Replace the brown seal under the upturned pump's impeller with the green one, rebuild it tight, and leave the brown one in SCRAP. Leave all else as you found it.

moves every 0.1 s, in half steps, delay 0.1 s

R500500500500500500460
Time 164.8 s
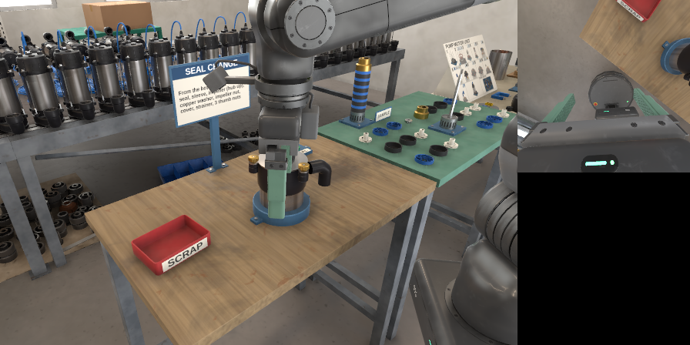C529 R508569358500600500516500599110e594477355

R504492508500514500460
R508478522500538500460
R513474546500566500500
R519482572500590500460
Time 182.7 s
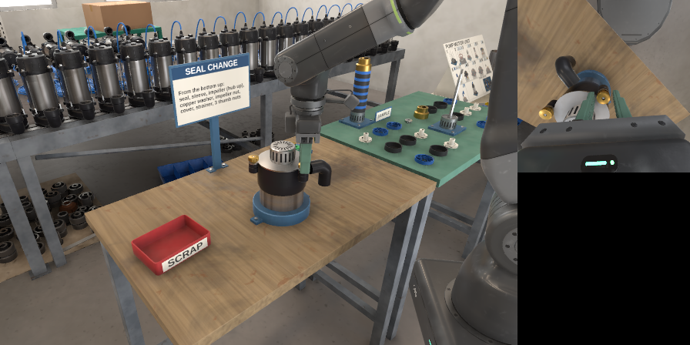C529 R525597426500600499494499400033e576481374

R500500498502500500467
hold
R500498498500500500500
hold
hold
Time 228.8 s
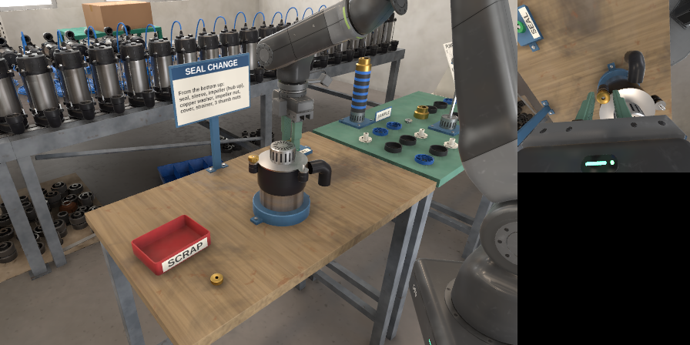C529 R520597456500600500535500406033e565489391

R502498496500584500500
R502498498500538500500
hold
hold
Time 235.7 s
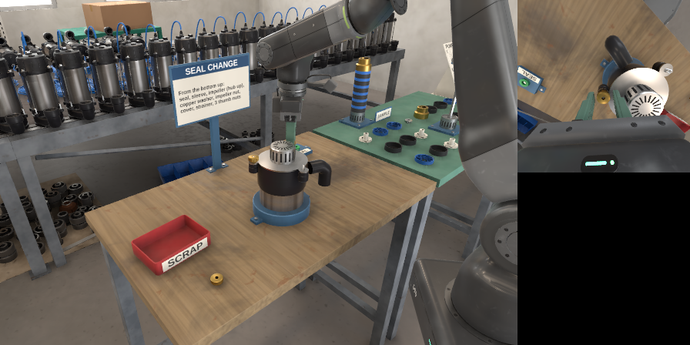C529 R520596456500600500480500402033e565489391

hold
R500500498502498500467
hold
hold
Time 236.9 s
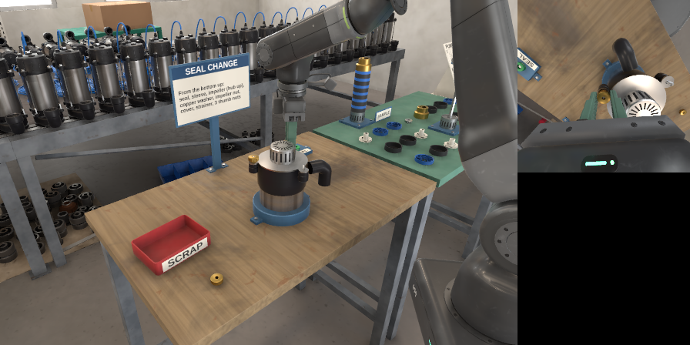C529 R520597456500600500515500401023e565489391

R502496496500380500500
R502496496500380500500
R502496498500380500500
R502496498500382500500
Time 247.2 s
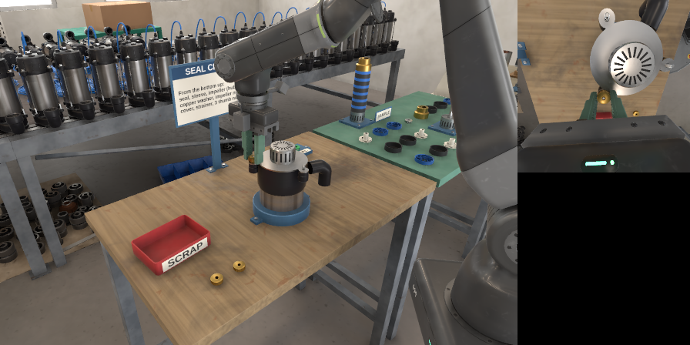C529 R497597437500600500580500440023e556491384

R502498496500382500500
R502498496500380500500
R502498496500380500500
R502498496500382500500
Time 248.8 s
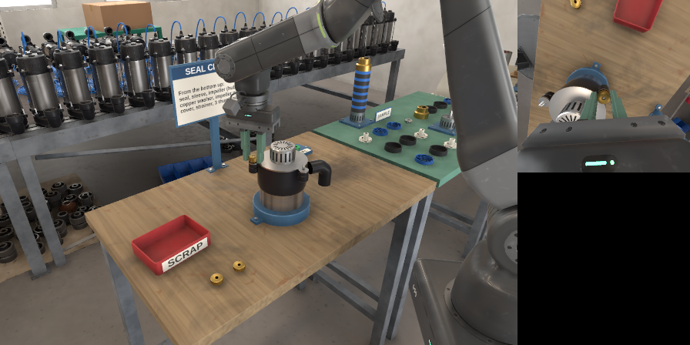C529 R497597437500600500405500530023e556490383

R502498496500382500500
R502498496500394500500
R502498496500438500500
hold
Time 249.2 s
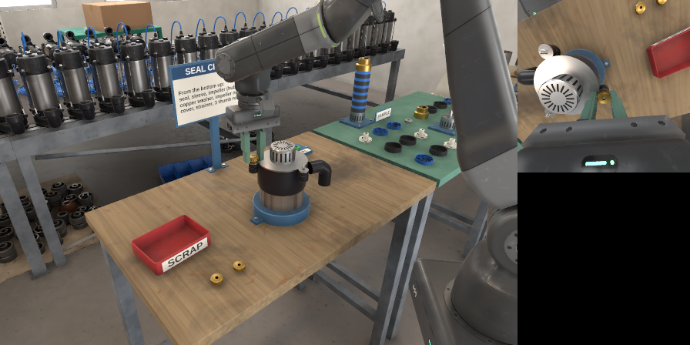C529 R497597437500600500411500454023e556490383

hold
R502498496500500500510
hold
hold
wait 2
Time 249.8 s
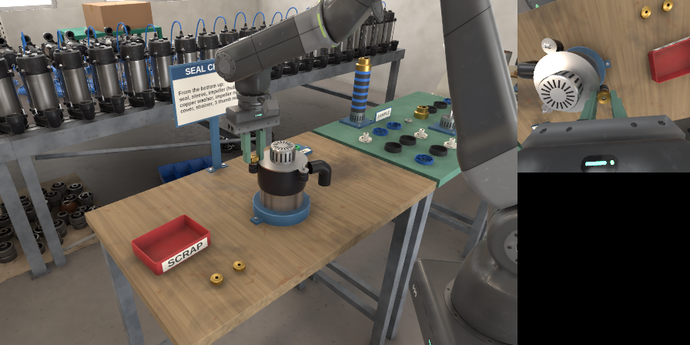C529 R497597437500600500413500451030e556490383

hold
hold
R502498498500534500500
R502498498500582500500
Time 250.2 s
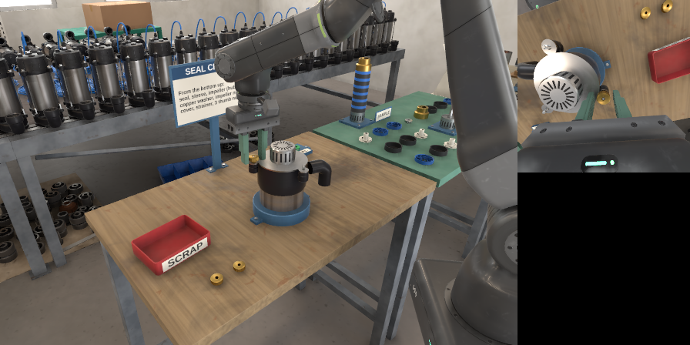C529 R497597437500600500412500453033e556490383

R502498498500610500500
R502498498500616500500
R502498498500618500500
R502498498500618500500
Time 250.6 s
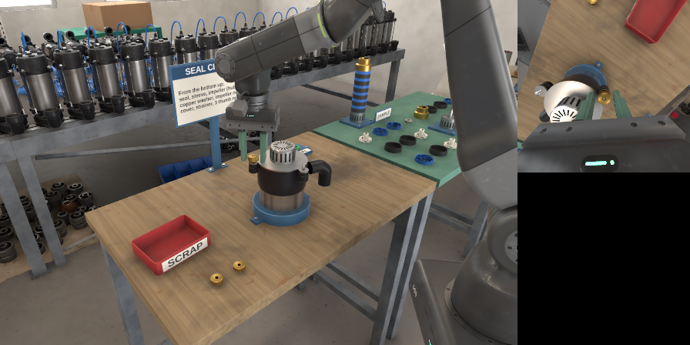C529 R497597437500600500405500530033e556490383

R502498498500618500500
R500498498500618500500
R500498498500618500500
R502498498500618500500
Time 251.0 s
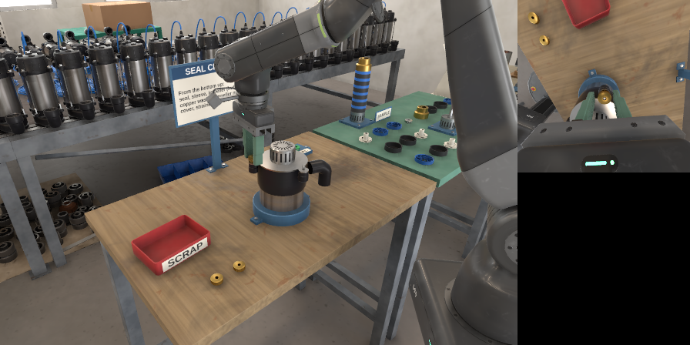C529 R497597437500600500462500593033e556490383

R502498498500618500500
R502498498500618500500
R502500498500618500500
R502498500500618500500
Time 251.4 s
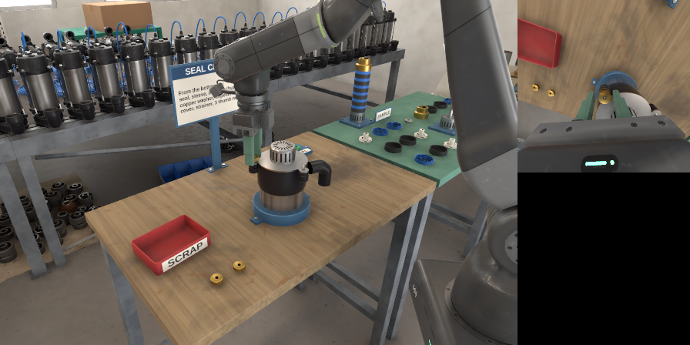C529 R497597437500600500547500588033e556490383

R502498500500618500500
R502498498500618502500
R502498498500618502500
R502498498500618500500
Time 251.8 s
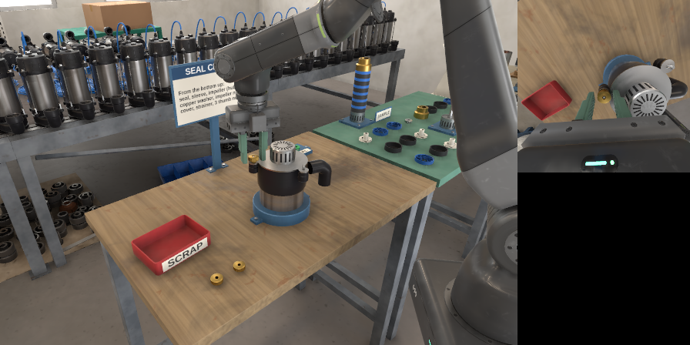C529 R497597437500600500598500521033e556490383

R502498498500618500500
R502498498500618500500
R502498498500618500500
R502500498500618500500
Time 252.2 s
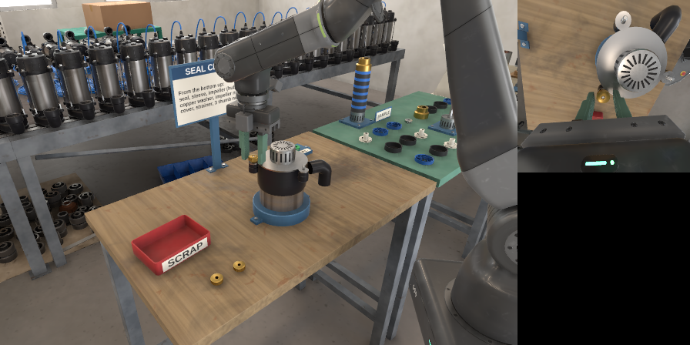C529 R497597437500600500579500438033e556490383

R500498498500616500500
R502498498500616500500
R502498498500584500500
R502498500500536500500
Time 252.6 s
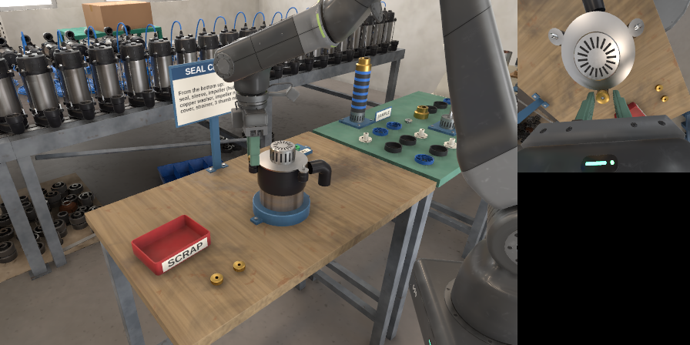C529 R497597437500600500507500400033e556491383

hold
hold
R502498498502500502466
hold
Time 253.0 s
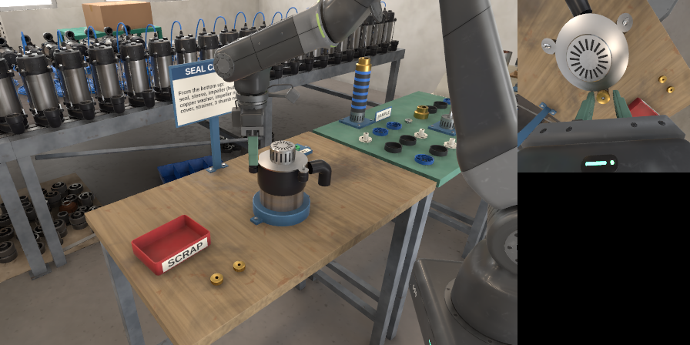C529 R497597437500600500499500400033e556491384

R502498496500500500500
hold
hold
hold
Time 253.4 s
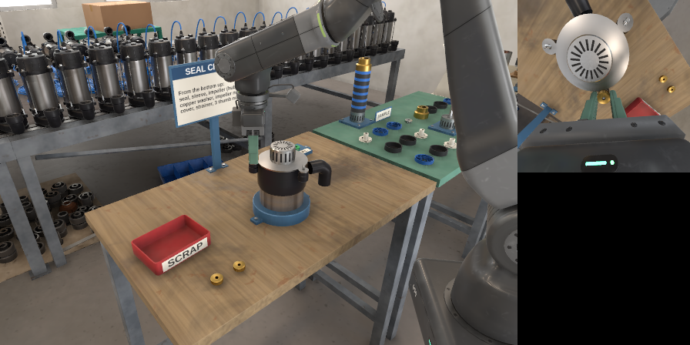C529 R497597437500600500499500400022e556490383

R500498496500498500500
R500498496500464500500
R500498496500418500500
R500498496500390500500
R500498496500382500500
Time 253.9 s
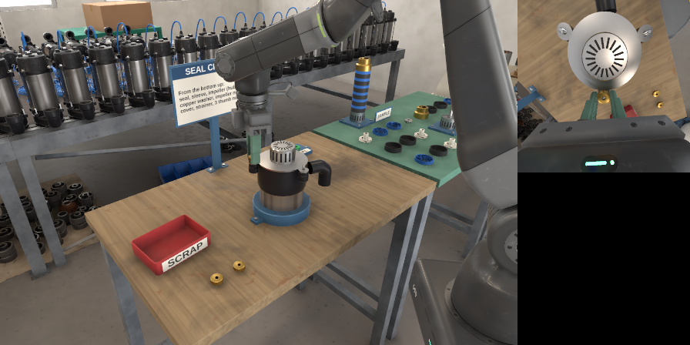C529 R497597437500600500537500407022e556491383

R500498496500380500500
R500498496500380500500
R500498494500382500500
R500498494500382500500
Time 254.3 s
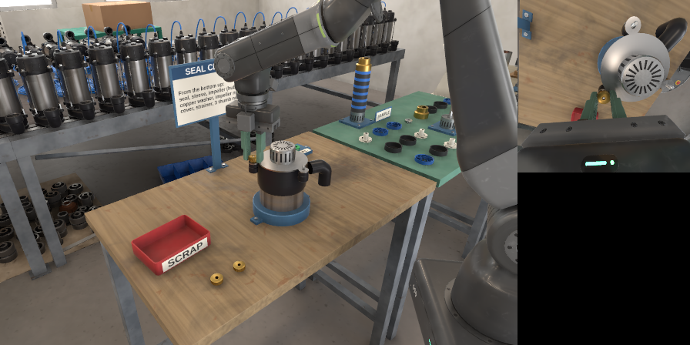C529 R497597437500600500595500468022e556491383

R502498494500380500500
R502498494500380500500
R502498494500380500500
R502498494500380500500
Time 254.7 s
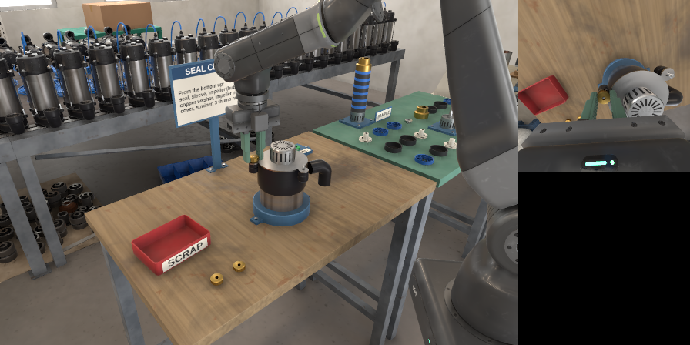C529 R497597437500600500586500552022e556490383

R502498494498380500500
R502498494498380500500
R502498496500380500500
R502498496500380500500
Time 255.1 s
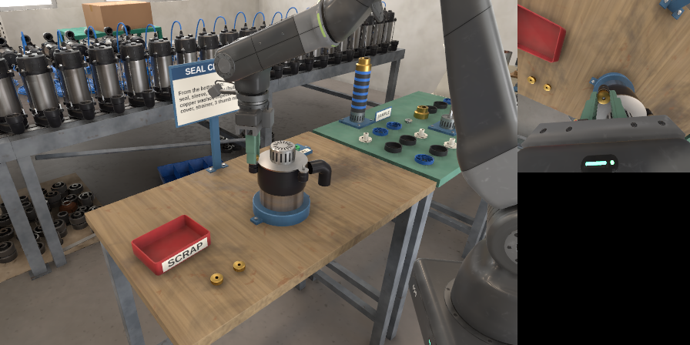C529 R497597437500600500515500599022e556490383

R502498496500382500500
R502498496500382500500
R502498496500380500500
R502498496500380500500
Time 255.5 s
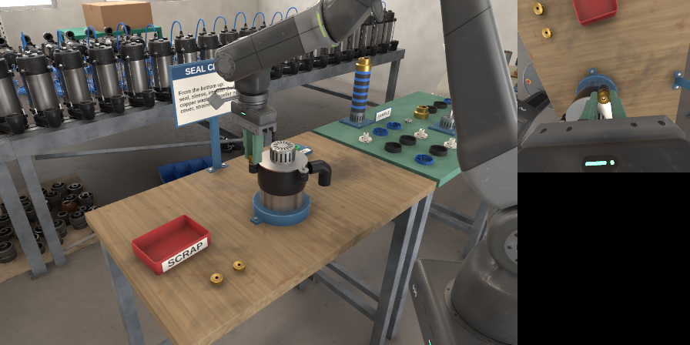C529 R497597437500600500434500575022e556490383

R502498496500380500500
R502498496500380500500
R502498496500380500500
R502498496500382500500
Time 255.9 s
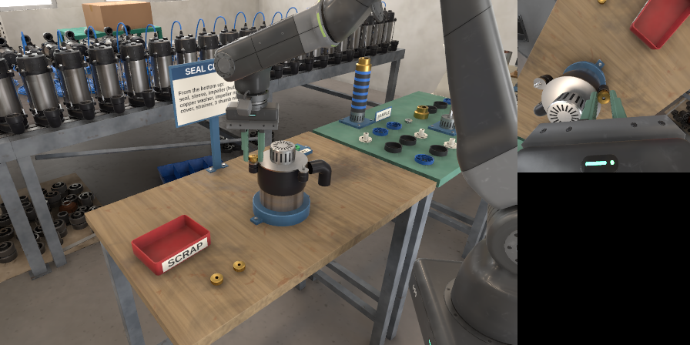C529 R497597437500600500400500498022e556490383

R502498496500416500500
R502498496500462500500
hold
hold
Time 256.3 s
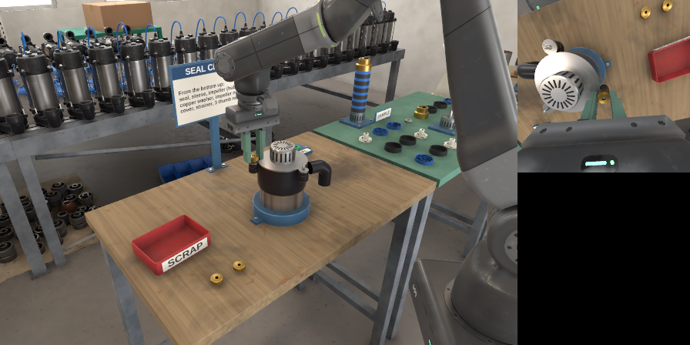C529 R497597437500600500413500451022e556490383

R500498496500500500511
hold
hold
hold
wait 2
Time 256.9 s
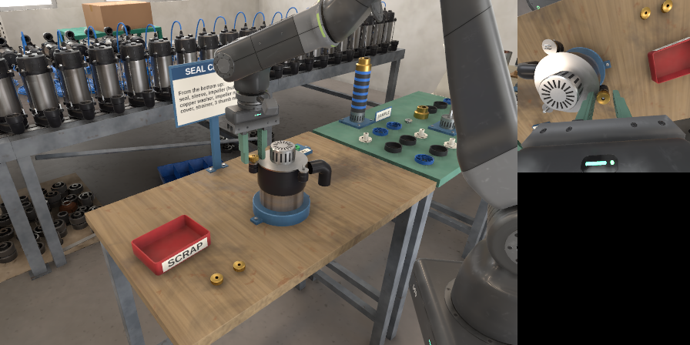C529 R497597437500600500413500451033e556491383

hold
R502500498500534502500
R502500498500582500500
R504498498500610500500
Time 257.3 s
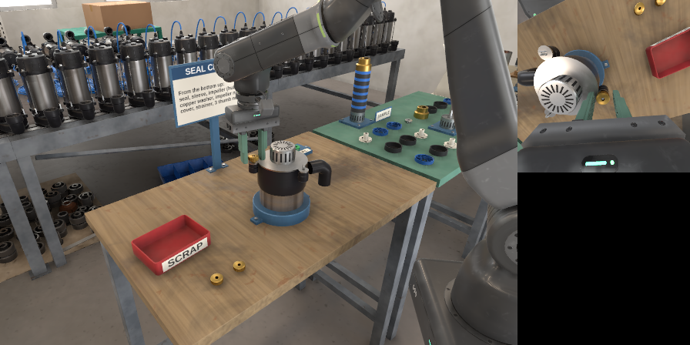C529 R497597437500600500405500467033e556490383

R502498498500616500500
R502498498500618500500
R502498500500618500500
R502498500500618500500
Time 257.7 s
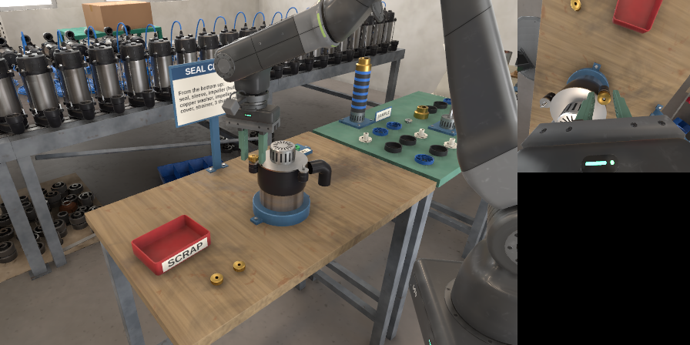C529 R497597437500600500414500551033e556490383

R502498498500618500500
R502498498500618500500
R502498498500618500500
R502498498500618500500
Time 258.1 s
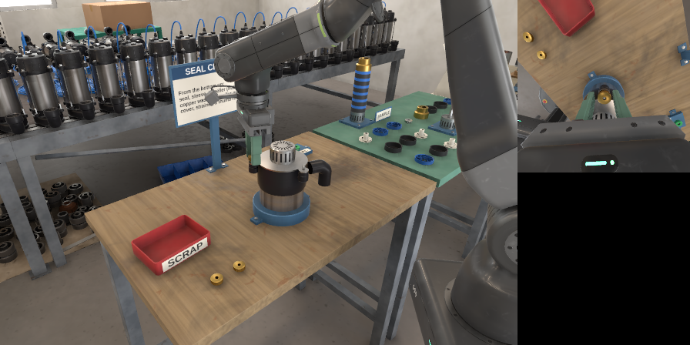C529 R497597437500600500483500599033e556490383

R502498498500618500500
R502498498500618500500
R502498498500618500500
R502498498500618500500
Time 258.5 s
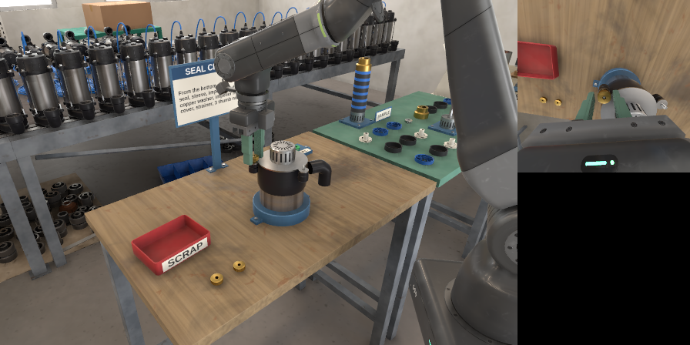C529 R497597437500600500565500576033e556490383

R500498498500618500500
R500498498500618500500
R502498498500618500500
R502498498500618502500
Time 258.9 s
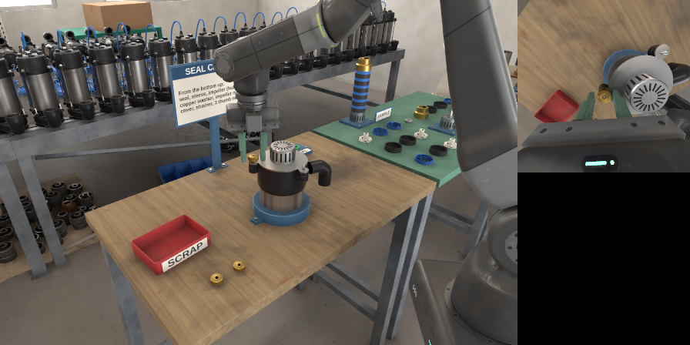C529 R497597437500600500600500499033e556491383

R502498500500616502500
R502498500500616500500
R502500498500618500500
R502500498500618500500
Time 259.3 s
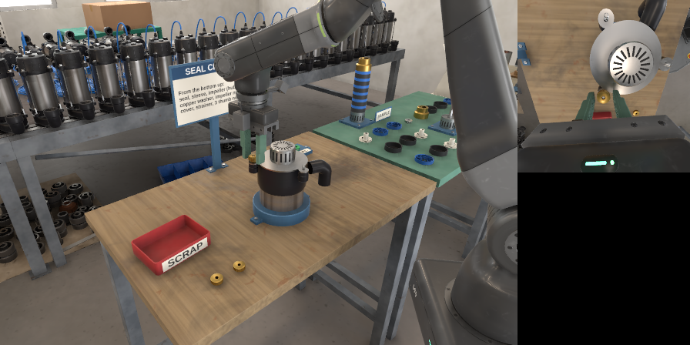C529 R497597437500600500564500423033e556490383

R502498498500616500500
R502498498500584500500
R502498498500538500500
hold
